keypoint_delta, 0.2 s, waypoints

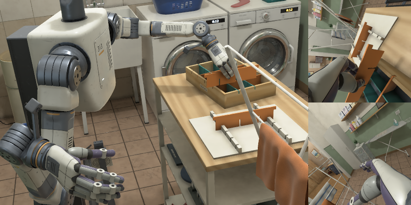R -123 502 736, 94 27 20, 22 -4 -97, 96, tips 15 -12 123, 21 106 124, 4 106 125, -13 107 122, -28 104 102. L 260 724 1694, 49 87 12, -17 -4 99, 0, tips 15 -40 124, 21 -55 125, 4 -53 125, -13 -50 122, -28 -50 109. Base. Camera 851, -3 44 90, 100 8 0

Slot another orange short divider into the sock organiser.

R500500500 L503502557504500492502499492t501488496i500507498m500503499r500501500l500500500 B500501500
